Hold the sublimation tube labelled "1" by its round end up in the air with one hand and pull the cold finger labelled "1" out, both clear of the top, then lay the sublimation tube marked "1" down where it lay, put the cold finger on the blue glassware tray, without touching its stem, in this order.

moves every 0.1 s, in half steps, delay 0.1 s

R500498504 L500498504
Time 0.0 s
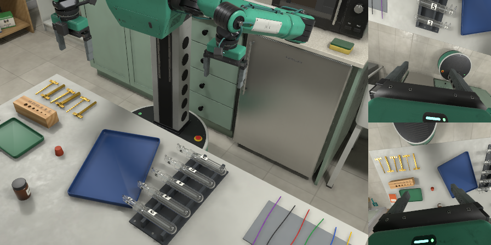C542 R414662517500600501585500447110e356619588 L534676500500600501415500553110e602653553

R502502502500504498500 L496502496500496502500
R508506496500510496494 L492510486500488502493
R514512492502518494500 L488520474500480504500
R518520488502524490496 L486528462500474506495
R522524484502530488500 L484534454500468508500
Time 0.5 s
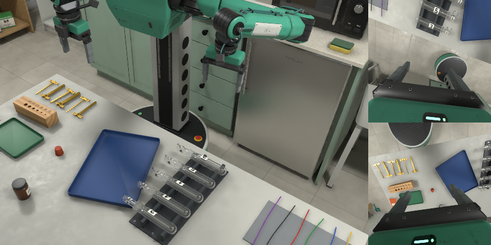C542 R417665515504600502579498439100e357620587 L532679495498600501410497543098e602652551

R524524484502532488495 L480536452500466510495
R526524482500534488500 L480536450500464510500
R526524482502534486496 L480536450500464510494
R526524482502532486500 L478536450500464510500
R526526482502532486496 L478538448500464510495
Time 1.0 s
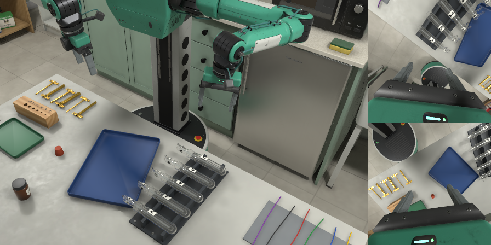C542 R424672509516599501556491417091e359626584 L527690481489599501401489511087e598649546

R526526482502534488500 L480536448500464508500
R524524482502534488495e510514492 L480536448500464508495e478466470
R524524482500534488500e508520492 L480536448500464510500e474460470
R524524482500534486496e508526490 L480534448498464510495e472462470
R524524482502532486500 L480536448500464510500
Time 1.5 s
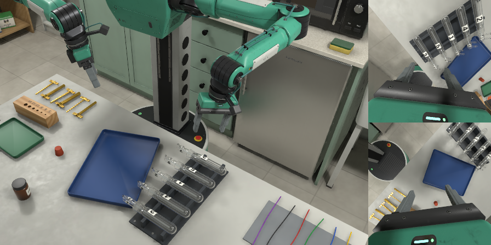C542 R431680503527596495525488404078e361631581 L521701466482598497405481477072e593642539

R524524480502532488495 L478536448500464510494e462466462
R526524480502534488500 L480538448500464510500e458464462
R526524480502534486496 L480536448500464510495e452462460
R524524480500534486500 L480536448500464510500e448470458
R522524480500534488496 L478536448500464510496e442472456
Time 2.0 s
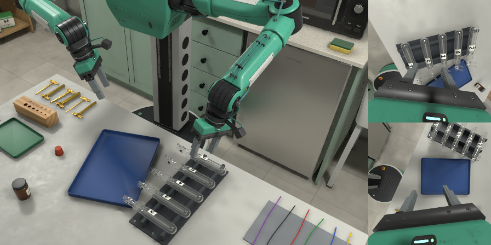C542 R438687497536592488492490401069e363637579 L516712450475596491420474446061e583632530

R524524482502532488500 L480534452500466508500e442480458
R526524480502532486495 L482530454500470508500e446490462
R524522480502534486500 L486524464500474508500e456500468
R522522480502534488497 L490516474498480506500e468502478
R522522482500530488500 L494508488498490502500
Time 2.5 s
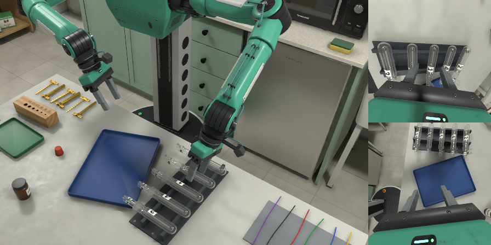C542 R445694490541588477460495409057e365642578 L512721438472595484440470425057e569628520

R520520484500528488500 L496500498498496500497
R516516486500524490500 L498498502500498500497
R510510490500518494500 L500496504500500500500
R506506496500510498500
R502500502500504498497
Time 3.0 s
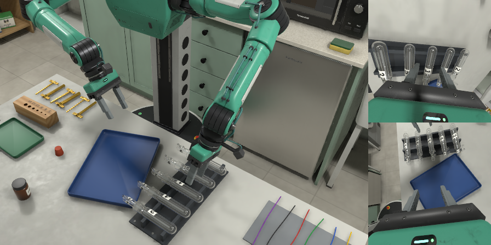C542 R449699485542585469440500420057e368645576 L511722436472595483443469424054e567628519

R500498504500500498497
L498498502
hold
hold
L500496504
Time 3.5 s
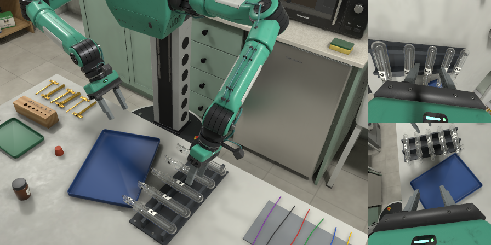C542 R449699485543585469440501420054e368646576 L511723436472595483443469424054e567628519

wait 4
R498496504 L500496504
L500494506
R498496506
L500494504
hold
hold
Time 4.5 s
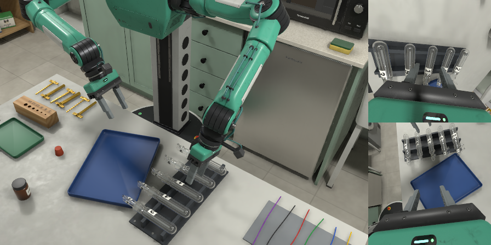C542 R449699486543585469440500420054e368645576 L511722437472595483443469424054e567628519

L494518496e478504486
L490538490500500500497e460510472
L490546486e458520470
L490544486500500500494e454516472
L490540492e444502472
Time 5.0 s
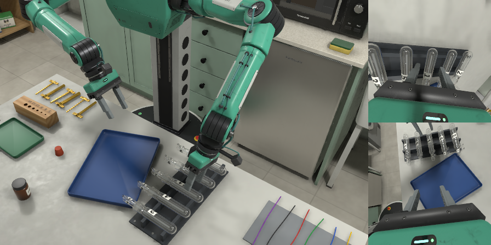C542 R449699486543585469440500420054e368645576 L510729434472595483443470424051e562629515

L492530494e436490472
L496512498e456492482
Le482500492
hold
L500496502500500500460
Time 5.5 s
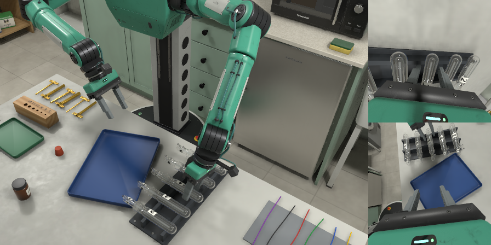C542 R449699486543585469440501420054e368645576 L508736432472595483443470423045e551627511

R500498502 L500498502500500500460
L498496502500500500467
hold
hold
hold
L500478504
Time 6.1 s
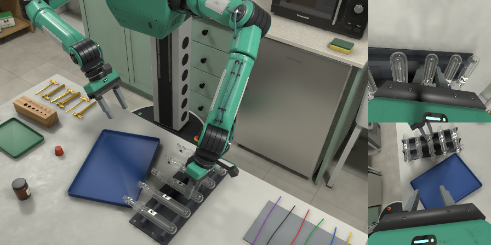C542 R449699486543585469440500420054e368645576 L508736432472595484443470423028e551627511

L500456504
L498432504
L496418508498500502500e508458516
L480416522494500506500e516450524
L460428542490500508500e532458532
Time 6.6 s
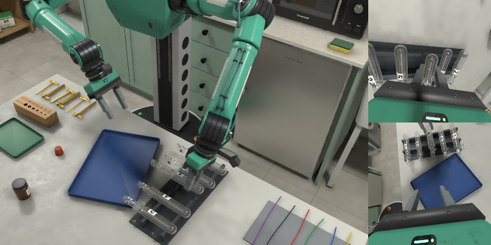C542 R449699486543585469440501420054e368645576 L508724432471594483444469424028e554619514

L444456558484500512500e532468530
L434482568480500514500e516470522
L428494572478500516500e494464514
L426498570478502516500e468456506
L432498566480502516500e446454498
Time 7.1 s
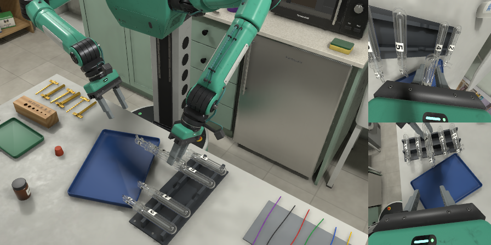C542 R449699486543585469440500420054e368645576 L493714447461586468448451430028e559607522

L442498560484500514500
L458498546488500510500
L472498532492502506500
L486498518496502504500
hold
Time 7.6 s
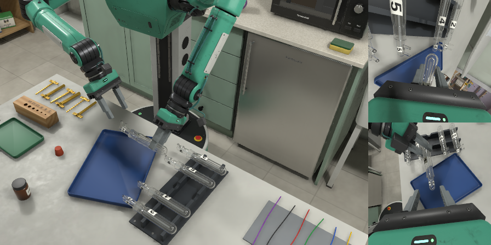C542 R449699486543585469440501420054e368645576 L480714461452577457454436438028e543595522

hold
hold
hold
hold
L498496502
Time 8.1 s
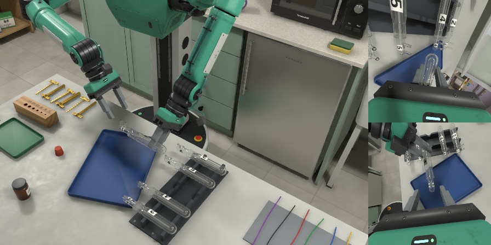C542 R449699486543585469440500420054e368645576 L479714461452576457454436439028e543595522

L496496504
hold
hold
hold
R504516496502500500500 L500498502
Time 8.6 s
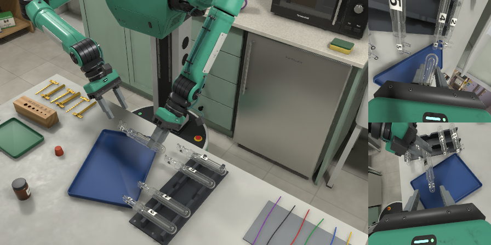C542 R449699486543585469440500420054e368645576 L479714461452576456454436439028e542594522

R508534490506500500493
R512544488506500498500
R512544488504502498490
R512540492
R510532496500500500500
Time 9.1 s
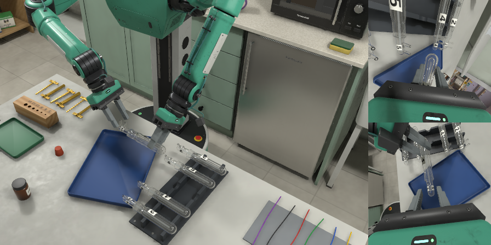C542 R451708483543586472440505420037e374652574 L479714461452576457454436439028e542595522

R506518500
hold
hold
R498498504500500500463
hold
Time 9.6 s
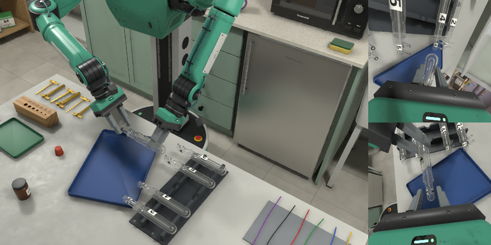C542 R453713482543586472440505420037e376655573 L479714461452576457454436439028e542594522

hold
hold
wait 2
R494496508
R486496514
R480496516
